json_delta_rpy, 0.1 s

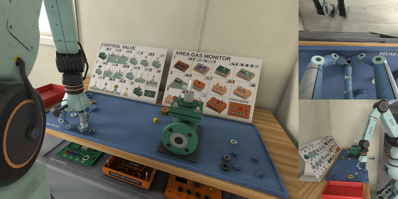R 299 168 868, 0 0 -100, 45 89 -1, 14, tips 0 -14 133, 14 7 133, -13 7 133. Base. Camera -106 -242 1238, 86 30 -41, 36 -93 6

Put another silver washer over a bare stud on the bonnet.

{"arm": {"position": {"x": 0.0, "y": 0.0, "z": 5.1}, "grip": 0.00}}
